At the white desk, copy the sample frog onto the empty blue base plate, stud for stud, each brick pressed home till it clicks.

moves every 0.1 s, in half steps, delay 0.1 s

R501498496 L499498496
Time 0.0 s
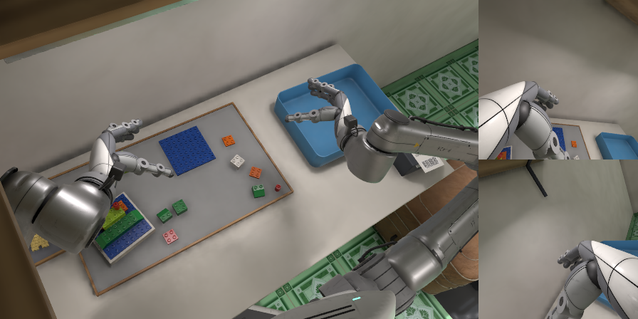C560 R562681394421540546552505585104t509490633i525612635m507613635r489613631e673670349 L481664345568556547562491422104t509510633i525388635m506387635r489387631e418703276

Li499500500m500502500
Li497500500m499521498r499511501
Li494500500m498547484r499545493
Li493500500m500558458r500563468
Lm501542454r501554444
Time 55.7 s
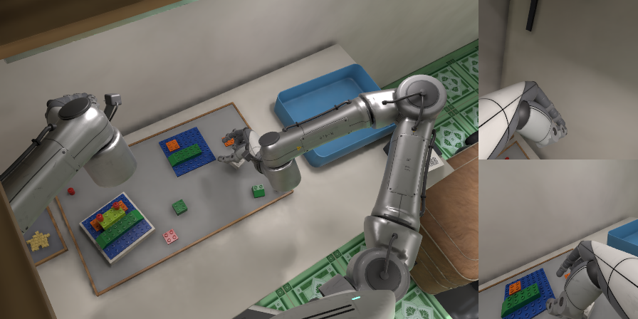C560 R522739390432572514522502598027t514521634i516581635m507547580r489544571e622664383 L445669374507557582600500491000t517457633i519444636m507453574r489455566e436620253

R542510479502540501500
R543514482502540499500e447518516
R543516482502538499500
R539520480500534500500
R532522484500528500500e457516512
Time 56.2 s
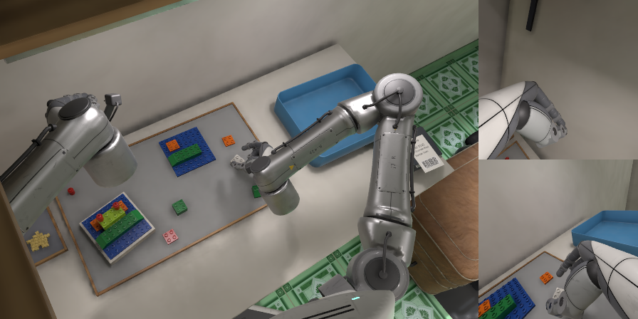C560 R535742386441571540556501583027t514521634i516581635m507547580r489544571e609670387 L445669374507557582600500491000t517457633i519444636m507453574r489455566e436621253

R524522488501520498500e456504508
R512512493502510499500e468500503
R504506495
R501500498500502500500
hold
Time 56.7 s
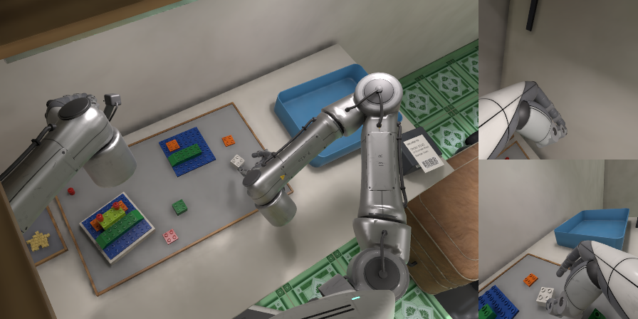C560 R539746384446570547566500575027t514521634i516581635m507547580r489544571e603671388 L445669374507557582600500491000t517457633i519444636m507453574r489455566e436620253

R498500499t500501500i500499500
R490512505t501504500i500495500e485494502
R483522514e473492500
R478528518t501504500i500496500e474500503
R478526518t501503500i500496500
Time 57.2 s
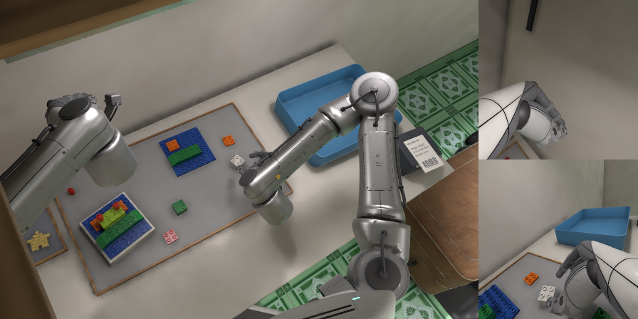C560 R537749387447570547566500575021t514524634i516577635m507547580r489544571e599670388 L445669374507557582600500491000t517457633i519444636m507453574r489455566e436620253

R483522514t501503500
R487516509t501503500i500497500
Rt500508498i501491498m500500499r500500499
Rt500499500i500499500m500500501r500499500
R501498498t500501500i500498500r500499500 Li500502499
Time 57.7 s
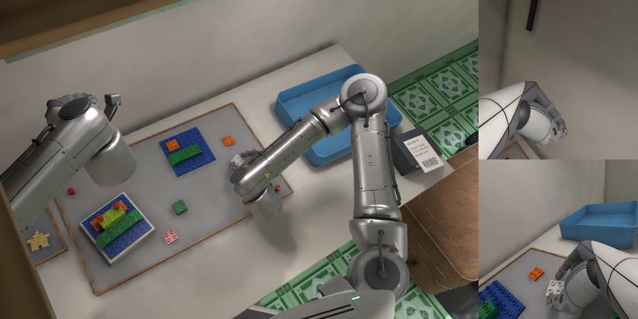C560 R534754390447570547566500575014t515529634i517571635m507547580r489544571e597673389 L445669374507557582600500491000t517457633i519444636m507453574r489455566e436620253

Rt500504499i500496499m500500498r500500498
Rt500506499i500494499m500500496r500500497
Rt500499501i500503501m499500500r500500501
Rt499497501i499506501r500500502
R499500498t499496501i499507501
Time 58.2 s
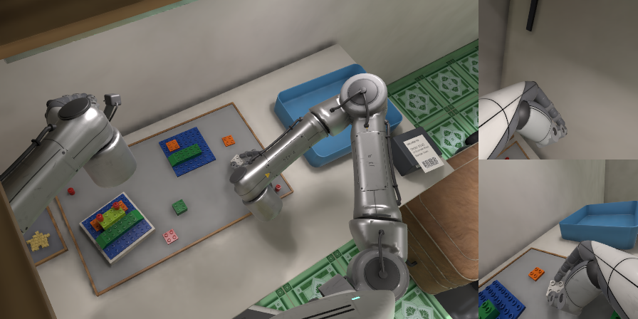C560 R534753390447570547566500575011t515531634i517569635m507547578r489543570e597673389 L445669374507557582600500491000t517457633i519444635m507453574r489455566e436620253

Rm500500501
Rt500499500i499500500
R501498496i500499500
Rt500501500 Li500503499
Rt500504500i500496500
Rt501504500i500494500
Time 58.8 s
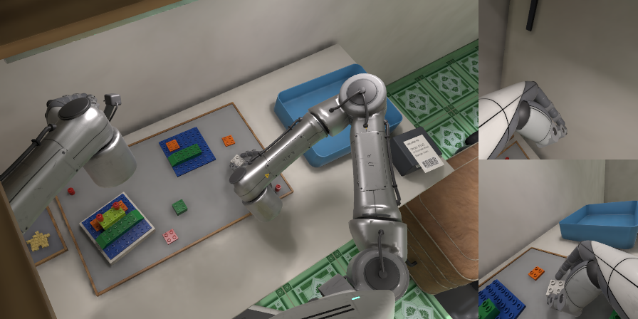C560 R533754390447570547566500575016t515528634i516573636m507547580r489543571e596673389 L445669374507557582600500491000t517457633i518444635m507453574r489455566e436620253

Rt501504500i500494500 Li501503499
Rt500503499i500495498
Rt500507498i501492497m500500498r500501498
Rt500507498i501493498m500500497r500500497
Rt501508499i501493499m500500496r500500497
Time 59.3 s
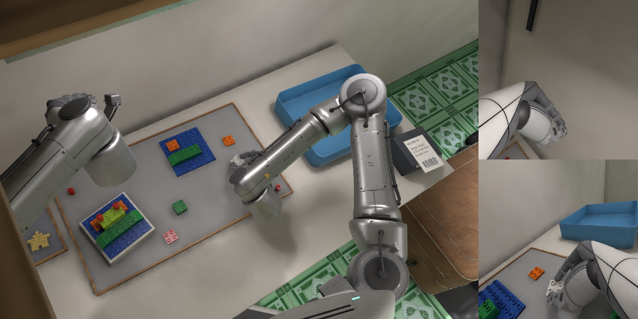C560 R533753390447570547566500575008t516533633i517567634m507547578r489544569e596673389 L445669374507557582600500491000t517457633i519444635m507453574r489455566e436620253

Rt500506499m500500497r500500497
R500502500498500499500t500506499i501493498m500500497
R500502500t500506498i501492497r500501498
Rt500507498i501491497m500500498r500501498
R501492498t500508498i501490497m500500498
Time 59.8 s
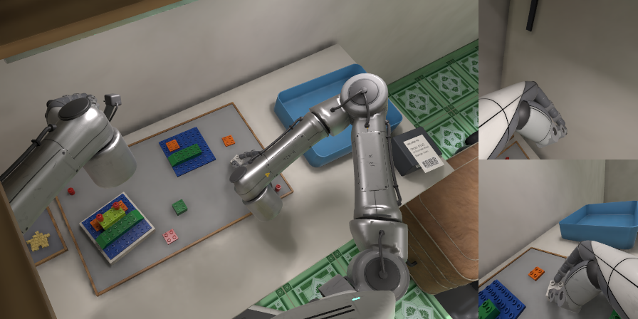C560 R533753390447571546566501575005t516536633i517566635m507547574r489544566e597672389 L445669374507557582600500491000t517457633i519444635m507453574r489455566e436620253

R501474498t500509498i501489497r500501498
R487456502502504501500t501511497i502488496m500501498
R462446508502510501500t500508497i501492497m500500497r500501497
R433452514500518500500t500506498i501494498m500500497e437476494
R411464519500524500500t500506498m500500497r500501497e398470484
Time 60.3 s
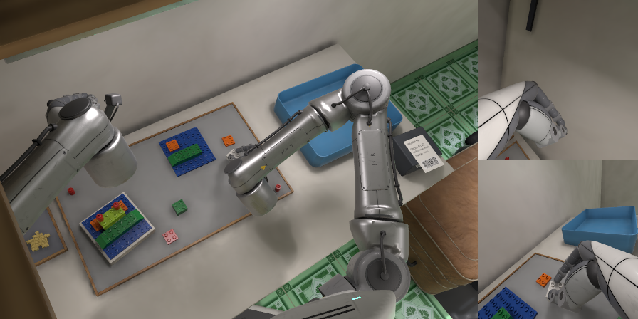C560 R528745391449571549570501572005t516535634i517565635m507548571r489546563e595668388 L445669374507557582600500491000t517457633i519444635m507453574r489455566e436620253

R398478522500528500500t500509498i501492498m500501498e376472476
R396490521500530500500t501511497i502490497m500501498e374480469
R402498521500528500500t501513496i502488496e380486462
R411504519502524501500t501515495i502485494e398502465
R428510516502518501500t501517494i502483493
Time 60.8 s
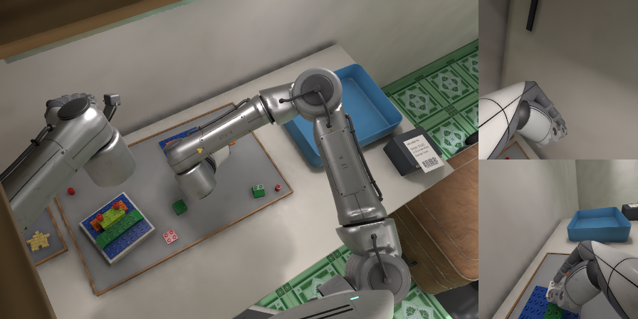C560 R503742398463571560586500552005t516536633i517565635m507548568r489547560e566662381 L445669374507557582600500491000t517457633i519444635m507453574r489455566e436620253

R448516514500512500500t501518494i503482493
R469512507t501518494
R489504503t501518493
Rt501515495i502486495
Rt500508497i501492497
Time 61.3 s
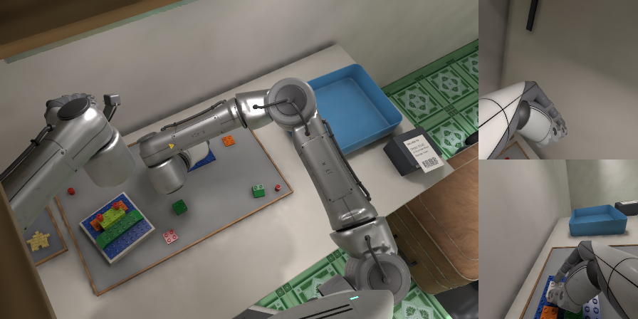C560 R493744400468571563589500545005t516535634i517565635m507548568r489547560e553666377 L445669374507557582600500491000t517457633i519444635m507453574r489455566e436620253

Rt500506498i501494498
Rt500506498
Rt500506498
Rt500506498
R504498501
hold
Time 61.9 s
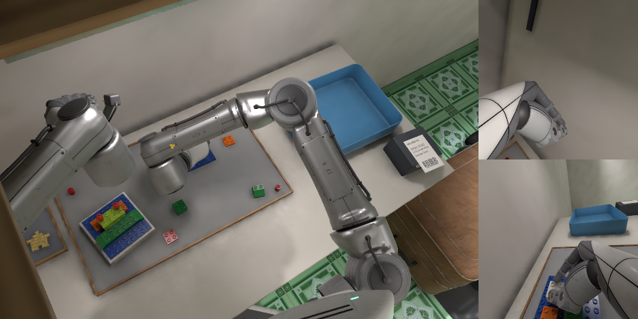C560 R493744400468571563589500545006t516535633i518565635m507548568r489547560e553666377 L445669373507557582600500491000t517457633i519444635m507453574r489455566e436620253

hold
hold
R502500501496502501500
R502500501492502500500
R503500503492502500500
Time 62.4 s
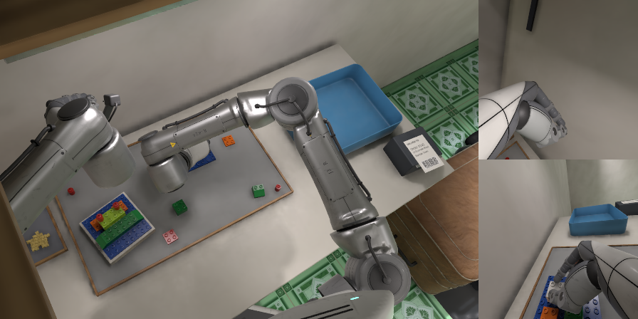C560 R493745401468572562589501545006t516535633i518565635m507548568r489547560e554666378 L445669373507557582600500491000t517457633i519444635m507453574r489455566e436620253

R503502503492500500500
R503510503
R502516501498500499500
R502520499
R501520496
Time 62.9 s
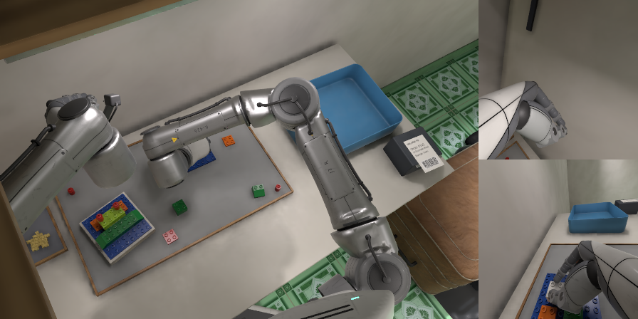C560 R494748402469575558590503544006t516535633i518565635m507548568r489547560e555668379 L445669374507557582600500491000t517457633i519444635m507453574r489455566e436620253

R501516496
R500508494
R500502494
R502500494
R503500497 Li500504499
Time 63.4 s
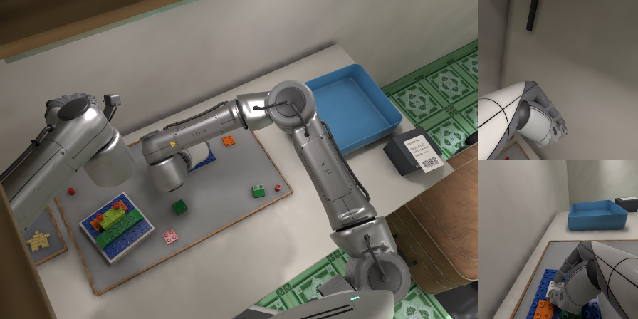C560 R493750401469575558590503544006t516535633i518565635m507548568r489547560e554670379 L445669373507557582600500491000t517457633i519444635m507453574r489455566e436620253

R504500499
R506500502t500506499
R503500503t500506499i500494498
R501500504t500509498i500492498
R498500501t501511497i501490497
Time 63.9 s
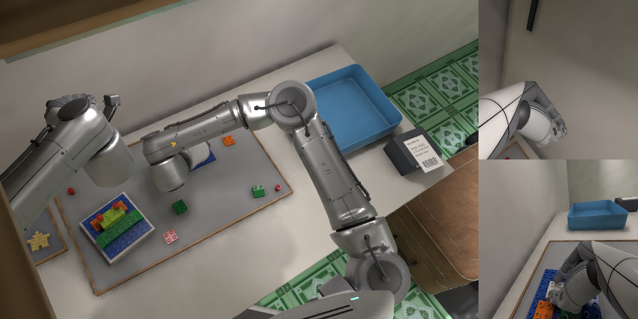C560 R494751401469575558590503544006t516535634i517565634m507548568r489547560e554670379 L445669373507557582600500491000t517457633i518444635m507453574r489455566e436620253

R496500499t501513496i502488496 Li501503499
R497500497t501515495i503485494
R501504498t501517494i503483493
R502510499t502517494i503482493 Li500503499
R502514499t501518494
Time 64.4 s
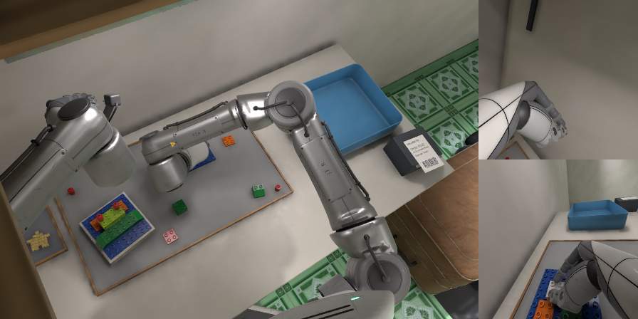C560 R493751401469575558590503544005t516535633i518565635m507548568r489547560e554670379 L445669373507557582600500491000t517457633i519444636m507453574r489455566e436620253

R502518499t501518494
R502518501t501518494
R502522501t502517494
R502524501t501518494
Rt501518494
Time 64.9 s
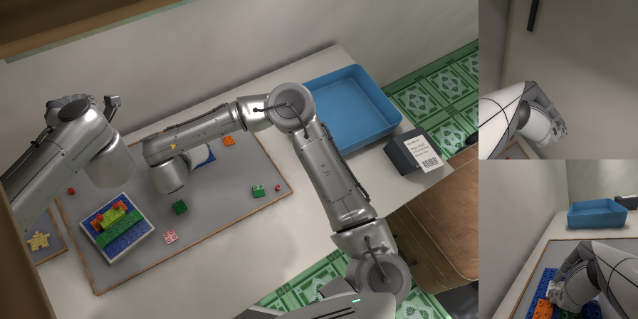C560 R493752401468574559590503544005t516536633i518565635m507548568r489547560e554671379 L445669373507557582600500491000t517457633i519444636m507453574r489455566e436620253

Rt501517494
Rt501517494
R502522501t501517494
R502510501498500499500t500510496i500490496m500499503r500499502
R501500498500500500500t499496500i499504500m500499506r500499506
R501496498t498487501i498514501m500498508r500497510
R503490497t497485501i498516501m500500509
